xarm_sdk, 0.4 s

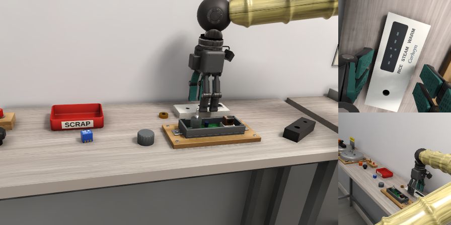R 756 -75 888, 0 0 -100, -98 18 0, 70. Camera 126 376 1183, 80 -44 -40, -45 -89 7
arm.set_servo_cartesian([755.9, -75.1, 888.2, -179.8, 0.3, -100.4])
arm.set_gripper_position(531)

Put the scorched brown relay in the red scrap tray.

arm.set_servo_cartesian([687.0, -71.8, 940.6, -179.7, 0.3, -100.4])
arm.set_gripper_position(174)
